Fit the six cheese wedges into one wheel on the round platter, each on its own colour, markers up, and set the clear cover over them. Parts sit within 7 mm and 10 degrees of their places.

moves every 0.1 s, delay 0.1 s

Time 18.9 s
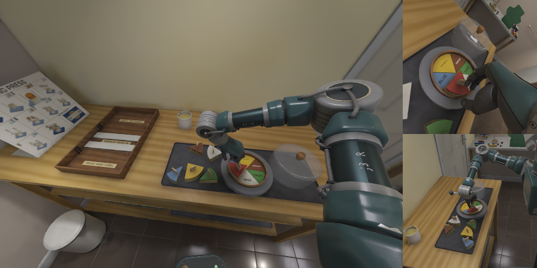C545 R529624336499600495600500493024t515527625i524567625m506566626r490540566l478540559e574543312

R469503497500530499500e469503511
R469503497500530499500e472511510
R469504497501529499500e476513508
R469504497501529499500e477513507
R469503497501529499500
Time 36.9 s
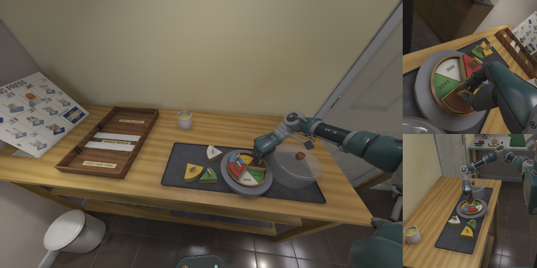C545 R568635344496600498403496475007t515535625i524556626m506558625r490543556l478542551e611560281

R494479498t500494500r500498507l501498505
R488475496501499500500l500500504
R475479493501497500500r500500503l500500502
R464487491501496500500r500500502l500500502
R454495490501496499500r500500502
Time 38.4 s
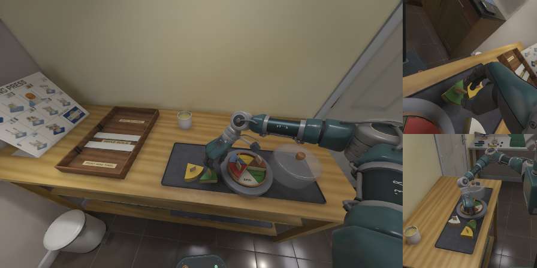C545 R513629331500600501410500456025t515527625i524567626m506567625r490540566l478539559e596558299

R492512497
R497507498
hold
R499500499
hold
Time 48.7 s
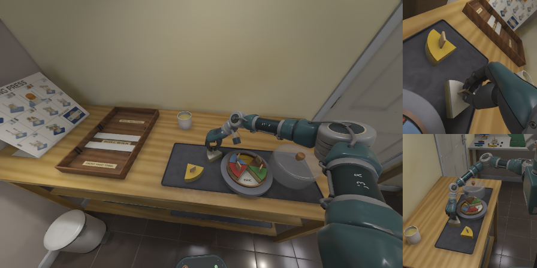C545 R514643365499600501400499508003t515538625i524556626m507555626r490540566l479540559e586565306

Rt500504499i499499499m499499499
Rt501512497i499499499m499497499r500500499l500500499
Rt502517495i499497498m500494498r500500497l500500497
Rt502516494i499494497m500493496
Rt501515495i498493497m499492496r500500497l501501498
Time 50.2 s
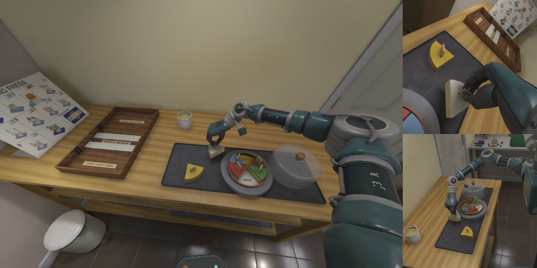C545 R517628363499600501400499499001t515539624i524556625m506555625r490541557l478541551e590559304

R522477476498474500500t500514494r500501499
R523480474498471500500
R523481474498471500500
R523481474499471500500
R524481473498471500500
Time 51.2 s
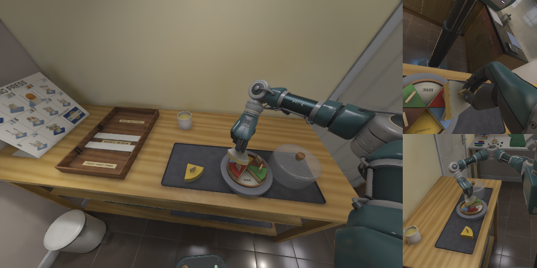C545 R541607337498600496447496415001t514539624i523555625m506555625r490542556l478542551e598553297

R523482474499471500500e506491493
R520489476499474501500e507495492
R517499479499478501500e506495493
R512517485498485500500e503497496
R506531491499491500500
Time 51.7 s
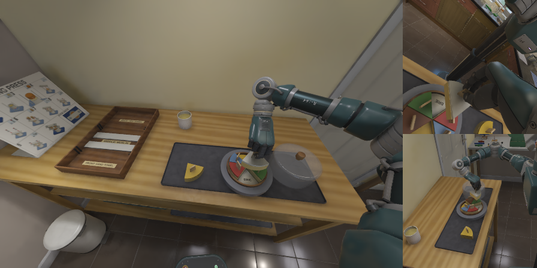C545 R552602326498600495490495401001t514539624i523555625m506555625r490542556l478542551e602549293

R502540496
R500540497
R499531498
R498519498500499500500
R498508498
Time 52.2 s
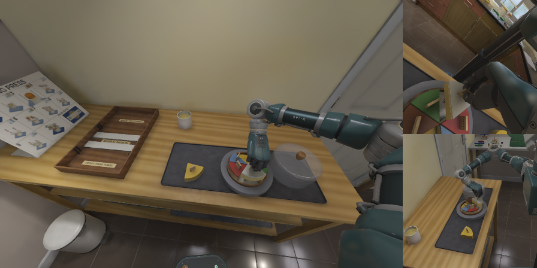C545 R553620324499600494494494400001t514539624i523555625m506555625r490542556l478542551e602553293

Rt500513496m500492496r499501500
R499499499
hold
R499500499
R499506499497502500500
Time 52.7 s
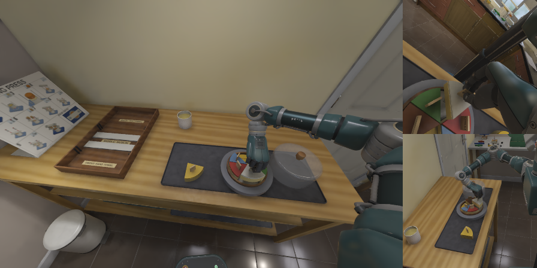C545 R554621324499600494495494400001t514539624i523555625m506555625r489543556l478542551e601554294

R500512500495503500500
R500515504496502500500
R500513507
R500509506
R500505503
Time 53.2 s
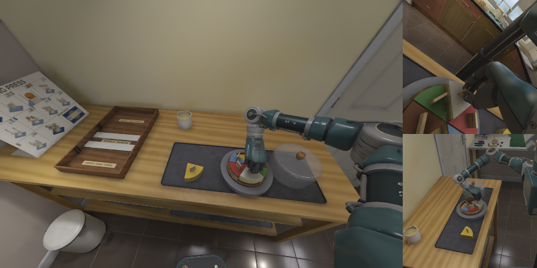C545 R554628326498599489493488401001t514539624i523555625m506555625r489543556l478542551e599557296

R499505500
R499507499
R499508498
R499508497
R499507497
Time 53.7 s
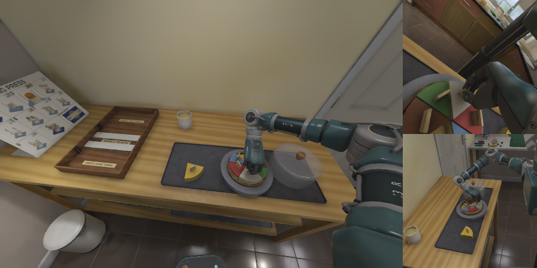C545 R554632327498599489493489401001t514539624i523555625m506555625r489543556l478542551e598559297

R499505498
hold
hold
Rt500510497i499495498m500494497
Rt500504499i500498499m500498499
Rt500499500i500501500m500501500
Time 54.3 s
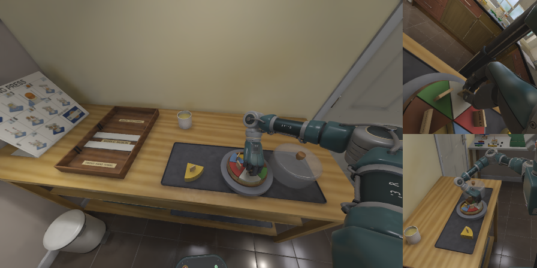C545 R554634327498599489493489401001t514539625i523555625m506555625r489543556l478542551e598560298

R499499499t500499500i500501500m500501500
Rt500498500i500502500m500502500
R499497499t500498500i500502500m500502500
R499492499t500494500i500506500m500505500r500499501l500499501
R498485499t500490500i500510500m500509500r500500503e500490501
R493479499500498500500t501492500i500507500r500500504l500499504e498488503
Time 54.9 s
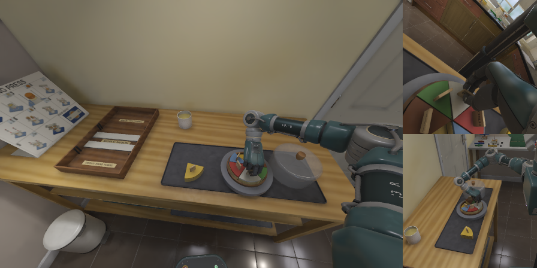C545 R554632327498599489493489401009t514535625i524559625m506559626r489543556l478541551e598560297

R485475500500496500500i500504500r500499503e495491505
R473481502501493500500r501497504l501499506e487495512
R462490505502489501500r501498504e477496519
R453499506503486501500r500498503l501499504
R447504507503485501500r500500502
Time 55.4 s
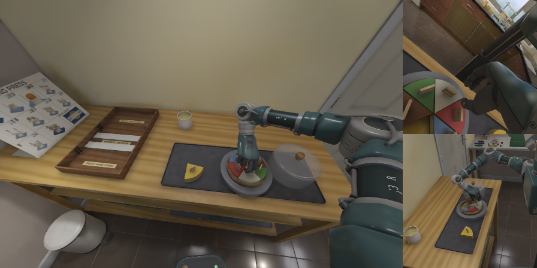C545 R544624328498600490503490401024t515527625i524567625m506566626r490540563l478539558e592556302

R445506507503484501500r500500502
R446507506503484501500
R446506506503484501500
R446506506503484501500
R445507506503484501500
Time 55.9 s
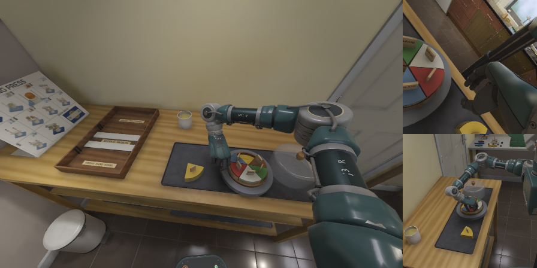C545 R517626332499600495531495405025t515527625i524567625m506566626r490540566l479539559e570557315

R447508506503485501500
R453509505503487500500e446493509
R463511504502489500500
R476510503502492500500
R487509500
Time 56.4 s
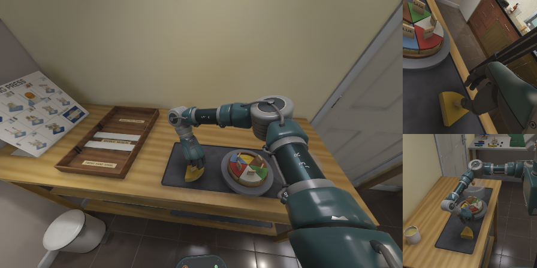C545 R493631336500600499554499416025t515527625i524567625m506566626r490540566l479539559e543557321

R496505500
R499502499
hold
hold
R499505499t500504500i500497500m500496500
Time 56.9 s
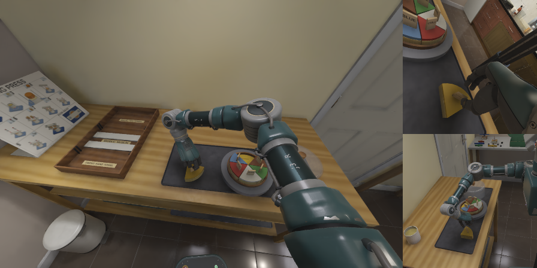C545 R489634336499600500556500417025t515527625i524567625m506566626r490540566l479539559e539559321

R500511499t500506500i500495500m500494500
R500516498500499500500t500506500i500495500m500494500
R499516498t500506500i500495500m500494500
R499513498t500505500i500495500m500494500
R499509499t500505500i500495500m500494500
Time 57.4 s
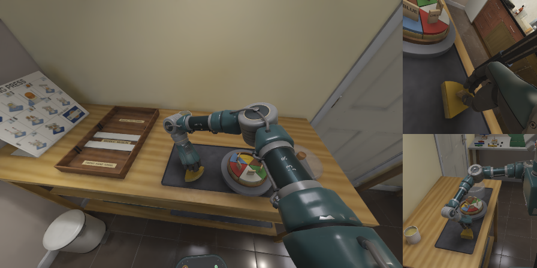C545 R489640336499600499557500418010t515535625i524560625m506558626r490540566l479539559e538562320

Rt500506500i500495500m500494499
Rt500506500i500495500m500499499
Rt500501499i500494500
Rt500507498i499498499m500496499
Rt501512496i498496498m499493498r500501498l500500498
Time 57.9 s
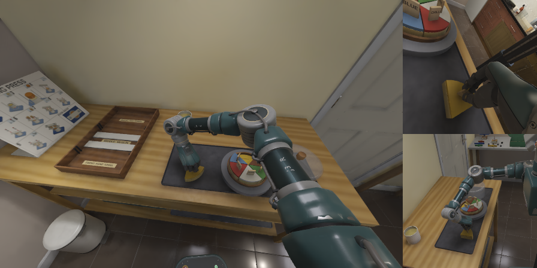C545 R489642336499600500557500418003t515537625i525555627m506555626r490540566l479539559e538564320

Rt501518494i498494497m499491496r500500497l501500497
Rt502518494i499493497r500500497
Rr500500497l501501497
Rr500500497
Rr500500497l500500498
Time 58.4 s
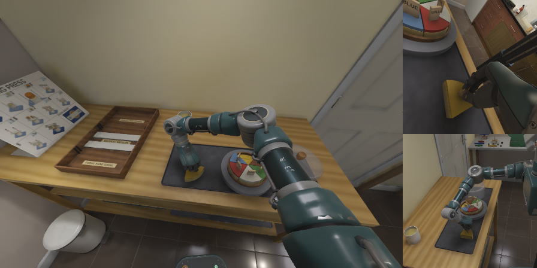C545 R489642336499600500557500418001t515539625i524555625m506554626r491540562l479540556e538564320

R499499499r500500497l500500498
R499494499
R500486499i498493497r499501498l500501498
R504477500501496500500
R509471502501490500500
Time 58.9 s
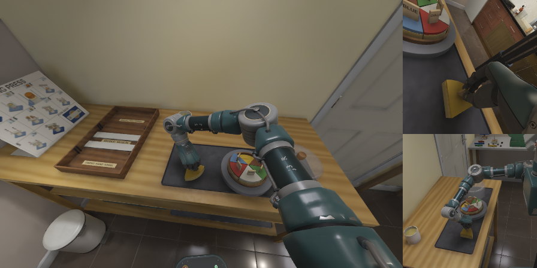C545 R490638336499600500558500418001t515539625i524555625m506554626r490540558l479540552e539562320

R515472504500483500500r500501499l500501499
R521477506499477500500
R525482508499473499500
R527484508500471499500r500501499
R527484508500471500500e515473497
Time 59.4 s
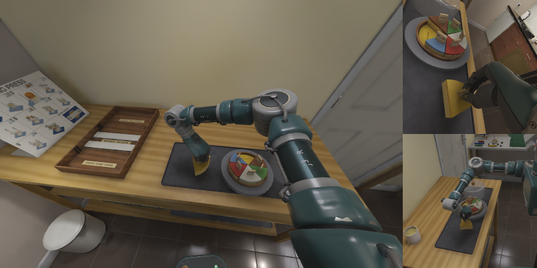C545 R500626340499600499584500445001t515539625i524555625m506554626r490541557l478541551e545553320

R527484508500471500500e515467495
R527484508500470500500e521472493
R527485507500470499500e526481492
R528485508500470499500e529482490
R527485508500470500500e531482488
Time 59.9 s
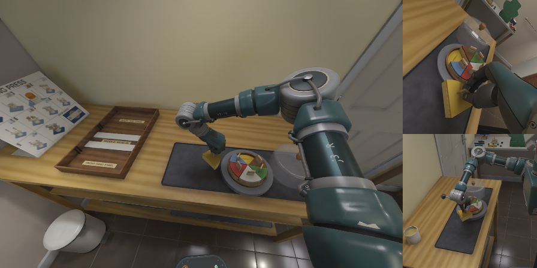C545 R515620345499600499600501496001t515539625i524555625m506554626r490542556l478541551e556540317

R527484508499471500500
R527484507499471500500
R527484507500470500500e541494480
R527485507501470500500
R527484507501471500500
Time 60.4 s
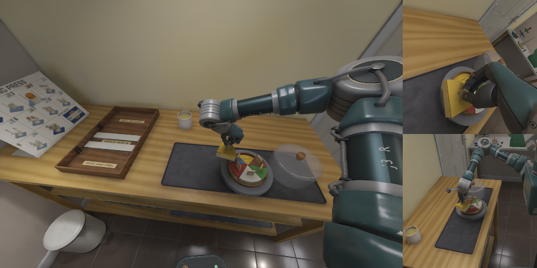C545 R530612349499600498588502548001t515539625i524555625m506554626r490542556l478541551e575532309

R527484507500471500500
R527484507500470500500
R528485507500470500500
R528485507500470500500
R527486506500471500500
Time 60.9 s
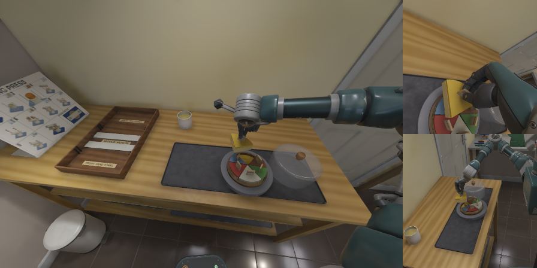C545 R544604354499600498551502586001t515539625i524555625m506554626r490542556l478541551e597532293

R525491506501473500500
R522499505501476500500
R515515504500483500500e517525483
R508530502500490500500t501516494r500501500
R503541500500495499500
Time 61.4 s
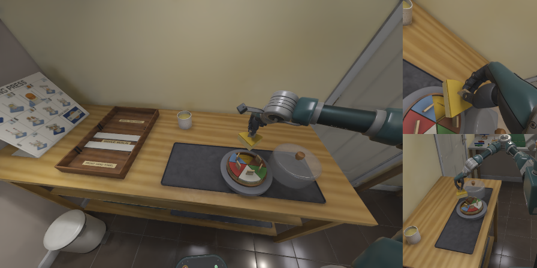C545 R555606358499600498512502599001t515539625i524555625m506554626r490542556l478541551e611540278

R500541499
R498532498
R499520498
R499509498
hold
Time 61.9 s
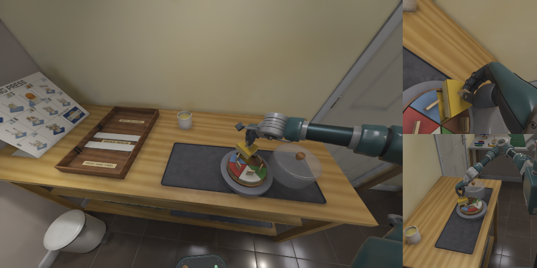C545 R556623358500600498509502600001t515539625i524555625m506554626r490543556l478541551e612547279

hold
hold
hold
R498501498498497500500
R498504496497495500500
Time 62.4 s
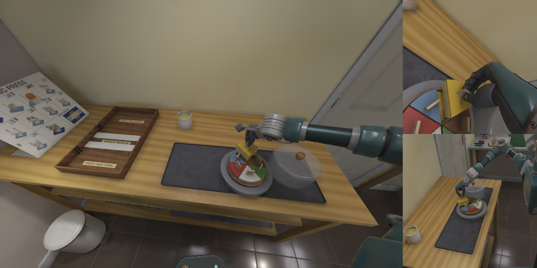C545 R556623358500600498509502600001t515539625i524555625m506554626r490543556l478541551e612548280

R498507497e501506499
R498509497e501510500
R498511494
R499511491
R498509491
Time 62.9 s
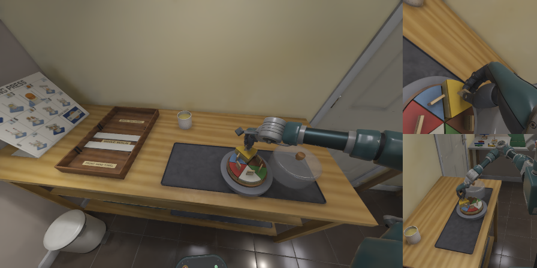C545 R555628356500600496505504600001t515539625i524555625m506554626r490543556l478541551e612550280

R498505493
R498505496
R499507498
R499508499
R499508500
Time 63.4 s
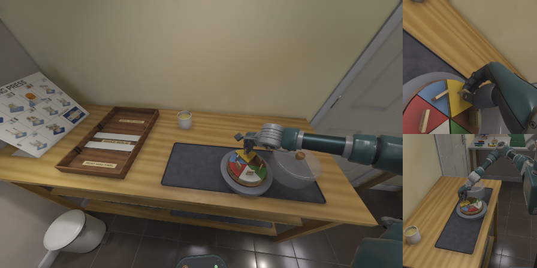C545 R555632354500600496505504600001t515539625i524555625m506554626r490543556l478541551e612552280

R499507500
R499505499
hold
hold
Rt500512496i499494498m500494497
Rt500504499i500498499m500498499
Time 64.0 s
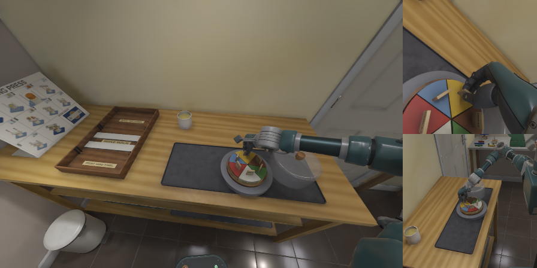C545 R555635354500600496505504600000t515539625i524555625m506554626r490543556l478541551e612553281

Rt500499500i500501500m500501500
Rt500499500i500501500
R499499499t500498500i500502500m500502500
R499497499t500498500i500503500m500502500
R499491499t500494500i500506500m500506500r500499501l500499501
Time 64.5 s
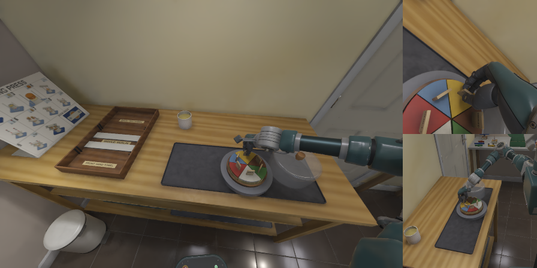C545 R555635354500600496505504600005t515536625i524557625m506556626r490543556l478541551e612553281

R500484498t500490499i500510500m500510499r500498504l500499504
R505476497t500487499i500514500m500514499r500499503l500499503
R513471496500501500500t500485499i500516500m500516500r500499507l501499506
R527474494500503499500t500484500i500517500m500516500l501499504
R540480492501504499500i500510500m500511500l501499504
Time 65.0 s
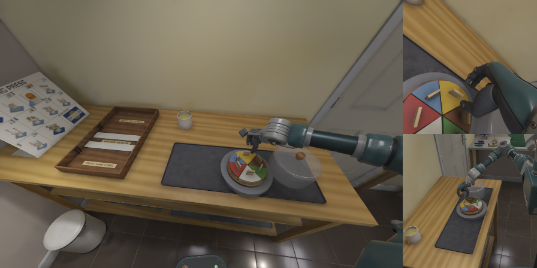C545 R560625353500600496506504600041t515520624i524576626m506575625r490541563l479540557e614551276

R549487490501504500500r500500502
R553490489501504500500l500500501
R554493488501504500500
R554493489501505500500
R554492489501505500500
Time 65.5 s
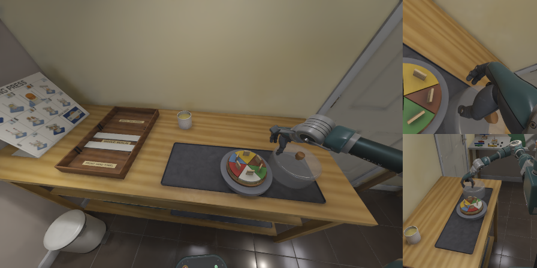C545 R586619349500600498514502599057t515511625i524583625m506583625r490541566l479539560e622555256

R553493489501505500500
R547497490501504500500
R539501492500503499500
R525504495500502499500e499506490
R513505497
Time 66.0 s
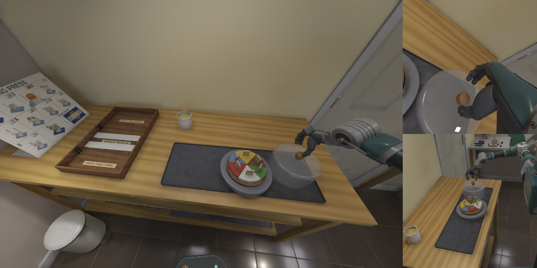C545 R611617345500600499521501598057t515511625i524583625m506583625r490541566l479539560e624559241

R504503498
R500501498
hold
hold
R498505498t500503500i499497500m500497500
R497511498501500500500t500505500i499495500m500495500
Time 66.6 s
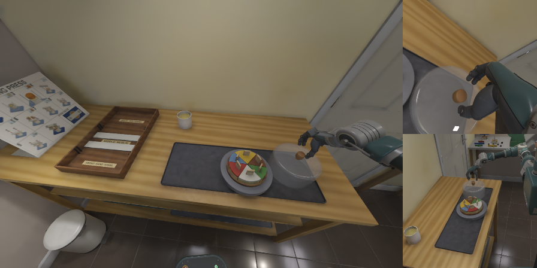C545 R613619345500600499521501598057t515511625i524583625m506583625r490541566l479539560e624560240

R497515498t500505500i500495500m500495500
R497516498t500504500i500495500m500495500
R498513498t500504500i500495500m500495500
R499509499t500504500i500495500m500495500
Rt500504500i500495500m500495500
